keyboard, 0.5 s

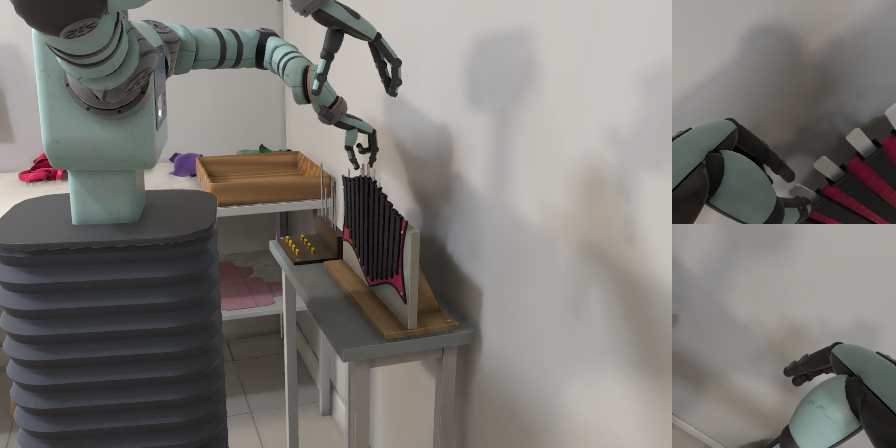R 24 98 928, 0 100 0, 99 0 14, 81, tips 13 -10 103, 18 89 104, 3 90 105. L 57 308 1435, 9 100 1, -92 9 -38, 9, tips 13 -24 104, 13 -55 106, 6 -37 62. Base. Camera 581, 0 29 96, 100 0 0

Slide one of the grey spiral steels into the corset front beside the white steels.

L> d1 r29 w51
